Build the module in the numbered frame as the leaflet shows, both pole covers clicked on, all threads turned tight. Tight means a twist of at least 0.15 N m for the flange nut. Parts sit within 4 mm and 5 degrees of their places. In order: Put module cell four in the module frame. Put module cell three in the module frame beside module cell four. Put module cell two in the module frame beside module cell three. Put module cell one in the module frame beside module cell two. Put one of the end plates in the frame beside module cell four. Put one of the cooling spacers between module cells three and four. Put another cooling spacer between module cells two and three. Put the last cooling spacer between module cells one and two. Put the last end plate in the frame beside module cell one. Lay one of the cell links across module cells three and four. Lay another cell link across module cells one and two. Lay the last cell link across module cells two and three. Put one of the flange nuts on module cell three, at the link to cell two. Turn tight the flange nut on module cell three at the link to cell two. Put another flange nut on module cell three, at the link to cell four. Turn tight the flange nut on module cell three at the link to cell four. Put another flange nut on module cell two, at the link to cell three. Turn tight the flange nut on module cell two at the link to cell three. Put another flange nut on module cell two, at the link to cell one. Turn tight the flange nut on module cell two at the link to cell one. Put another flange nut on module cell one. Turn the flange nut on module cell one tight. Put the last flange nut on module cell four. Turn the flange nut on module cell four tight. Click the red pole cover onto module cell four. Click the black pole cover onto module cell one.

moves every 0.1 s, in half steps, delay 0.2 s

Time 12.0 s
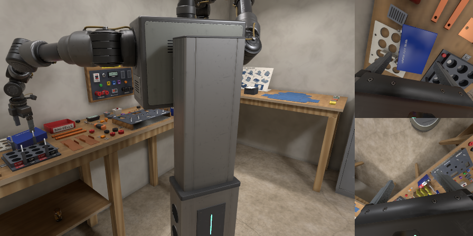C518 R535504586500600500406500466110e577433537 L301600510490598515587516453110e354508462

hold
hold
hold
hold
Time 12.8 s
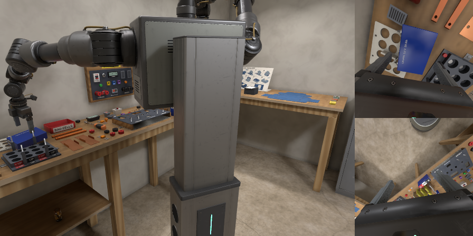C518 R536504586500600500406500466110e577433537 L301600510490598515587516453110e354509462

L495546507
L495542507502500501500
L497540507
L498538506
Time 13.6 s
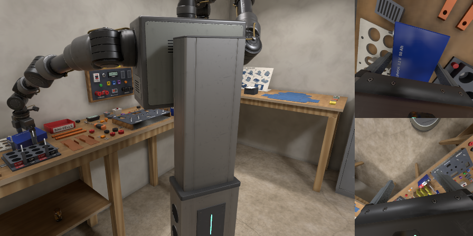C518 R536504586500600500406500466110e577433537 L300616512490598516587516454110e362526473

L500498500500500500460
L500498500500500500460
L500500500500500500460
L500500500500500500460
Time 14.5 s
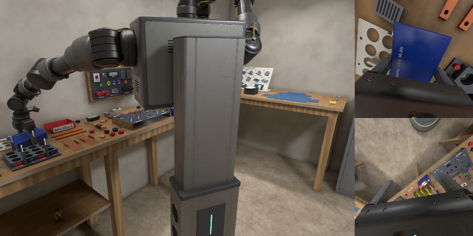C518 R536504586500600500406500466110e577433537 L300616512490598516588516454095e362526473

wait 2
L500482500
L500462500
L498442499
L504426495
L514396491
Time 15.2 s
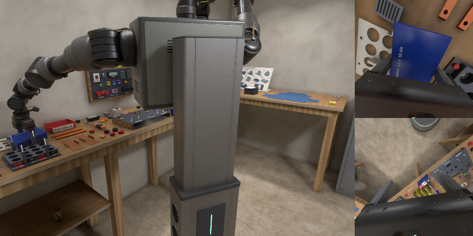C518 R535504586500600500406500466110e576433537 L300614512491598515588515454095e360521471

L530378490500498500500
L556374501498494499500
L585392513497490497500
L613422534495486496500
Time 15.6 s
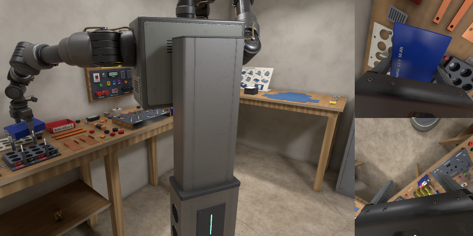C518 R535504586500600500406500466110e576433537 L303596511490598515588516455095e353504459

L630452547494482493500
L639478557494480493500
L640488560494480493500
L640492558494480493500
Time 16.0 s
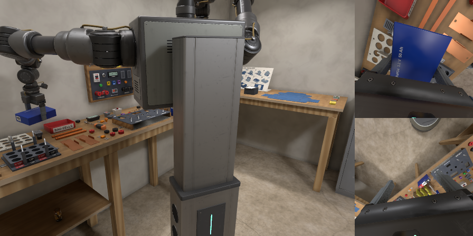C518 R535504586500600500406500466110e576433537 L323584517492599510592512464095e352497457

L640492558492480493500e527488567
L641492556492480493500e537484579
L640490558494480493500e543476582
L636490554494482493500e546480579
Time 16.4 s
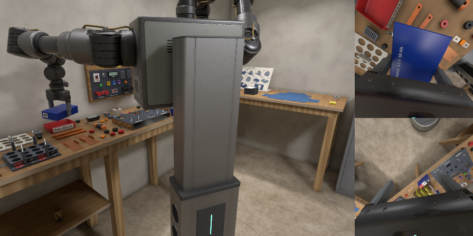C518 R535504586500600500406500466110e577433537 L349584528495600505597506476095e357496469

L624490550496482494500e543490569
L598500539496486494500e539500559
L569508527498490495500e529510542
L534506511e515506521
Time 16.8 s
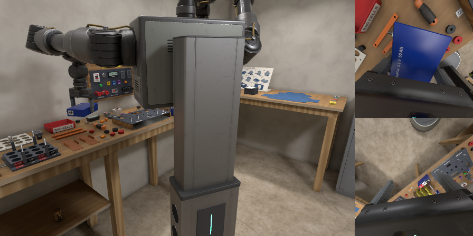C518 R535504586500600500406500466110e577433537 L375584539499600500599501490095e366494483

L514498503e504504506
Le502496501
hold
hold
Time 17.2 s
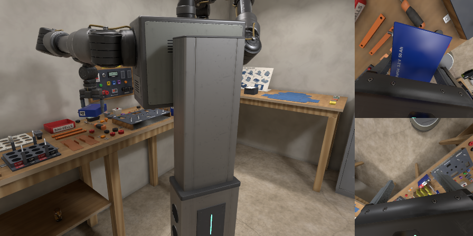C518 R535504586500600500406500466110e576433537 L380586541500600500600500492095e367495486

hold
hold
hold
hold
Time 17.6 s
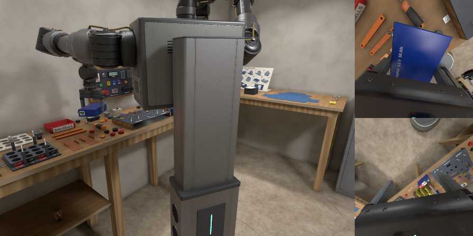C518 R535504586500600500406500466110e576434537 L380586541500600500600500492095e368495486

L504490495
hold
L503490497
hold
hold
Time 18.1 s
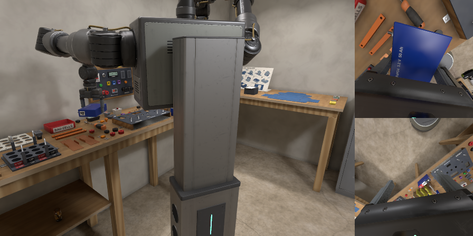C518 R535504586500600500406500466110e576434537 L380586541500600500600500492095e367495485

hold
B500500498
B500500492
B500500482
B500500471
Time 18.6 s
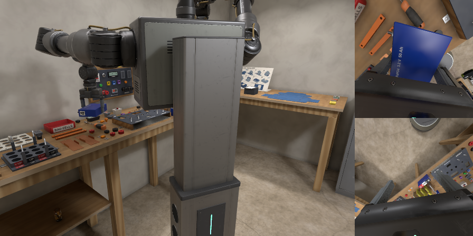C518 R537504586500600500406500467110e577434536 L381586542501600500600499490095e368495486

R509500499 L506490500 B500500461
B500500453
L506490500 B500500445
R506498496 L504490500 B500500438
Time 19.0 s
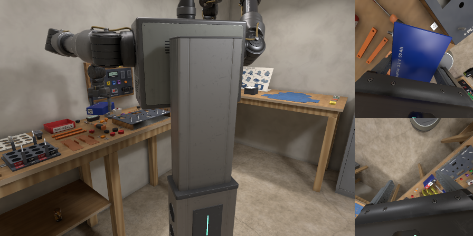C518 R555504582500600500402500478110e587434529 L395586557500600500598499479095e374495501

R504498495 B500500431
L504490500 B500500426
B500500422
B500500417
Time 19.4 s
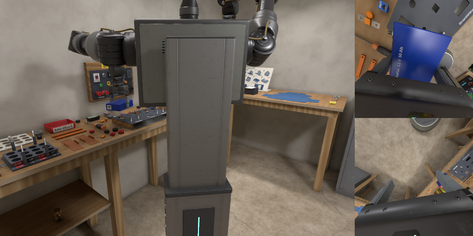C518 R583504570500600500400500498110e604434512 L422586577500600500592499460095e389495526

R504500495 B500500415
B500500413
B500500415
B500500416
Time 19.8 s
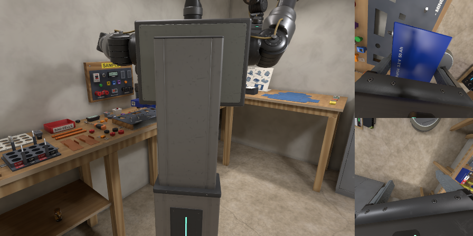C518 R611504551500600500402500519110e620434487 L454586593500600499581499441095e415495552

B500500417
B500500421
B500500426
B500500432
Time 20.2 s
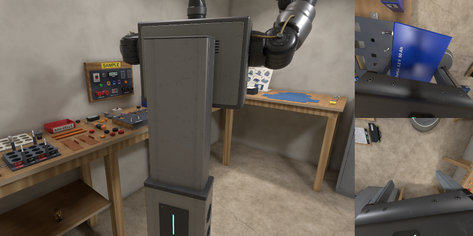C518 R635504524500600500409500542110e630434460 L493586601500600499565499424095e446495571

B500500439
B500500446
R496498499 L496490499 B500500455
B500500463
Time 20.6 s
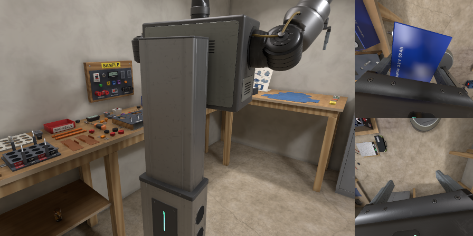C518 R651504497500600500419500559110e633434437 L527586601500600499549500413095e471495580

L496492499 B500500472
R498498499 L496492499 B500500482
B500500492
R496498500 L494492500 B502500499
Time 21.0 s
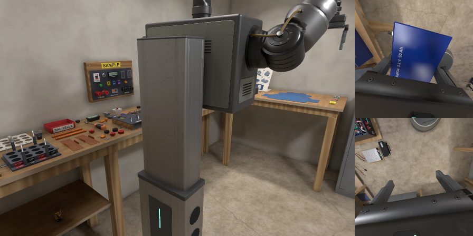C518 R655504487500600500424500564110e632434427 L539586599500600500542500409095e484495583

B506500502
L498492499 B511500503
B515500505
B520500506
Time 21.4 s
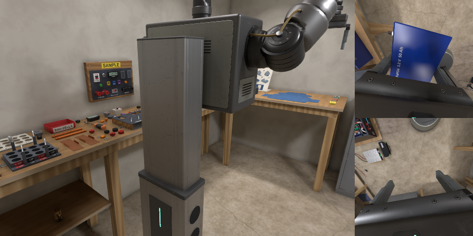C518 R655503490500600500423500564110e634434429 L539586602500600500543500409095e485495585

B525500507
B529500507
B533500509
B537500510
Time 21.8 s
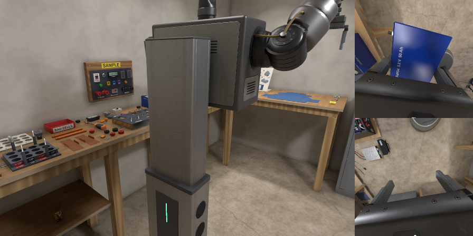C518 R661504499500600500422500563110e640434439 L542586609500600500544500410095e488495592

B542500511
B546500511
B549501513
B553501514
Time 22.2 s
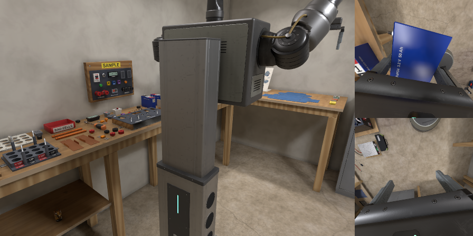C518 R669504516500600500421500561110e650434455 L548586623500600500546500411095e494495604

B556501514
B560501513
B563501515
B565501516
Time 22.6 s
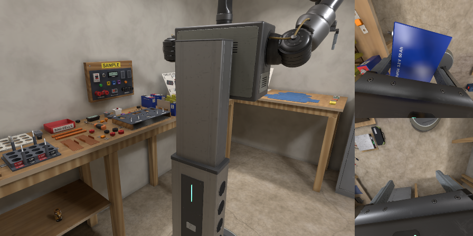C518 R681504544500600500418500557110e664434479 L555586645500600500551500414095e502495621

B568501516
B569501517
B572501517
B574501519
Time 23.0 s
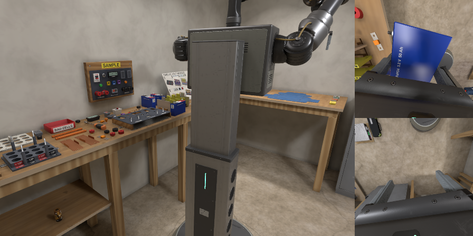C518 R694504574500600500415500553110e678434507 L563586669500600500555500416095e510495642

B575501519
B576501519
B576501519
B576502519
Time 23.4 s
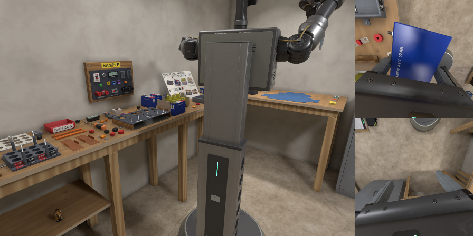C518 R706504608500600500412500548110e694434540 L570586696500600499559500419095e518495666

L497490497 B576502519
L497490497 B577501518
B576501517
B577501519
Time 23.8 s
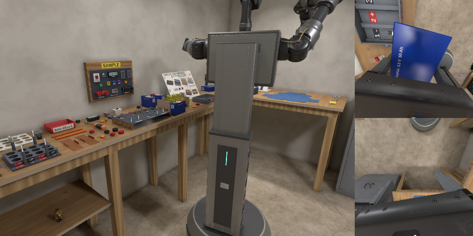C518 R715504643500600500410500544110e707434575 L575586723500600499563499422095e525495690

B576502520
B574501518
B571501517
B571501516
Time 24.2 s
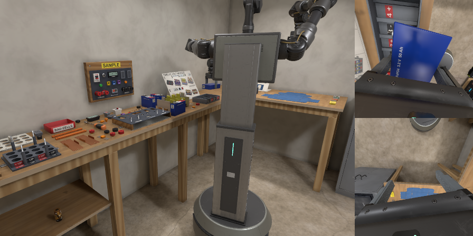C518 R723504675500600500408500539110e719434610 L578586748500600499567500426095e531495715

B568501518
B566501516
B564501516
B560501515
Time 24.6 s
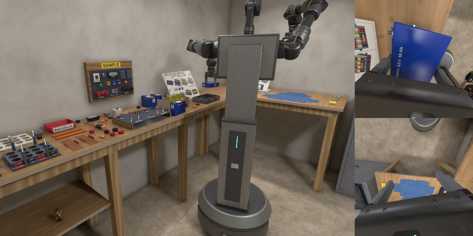C518 R728504706500600500406500535110e728434642 L580586773500600499570500429095e535495738

B558501514
B553501513
B551501512
B547501511
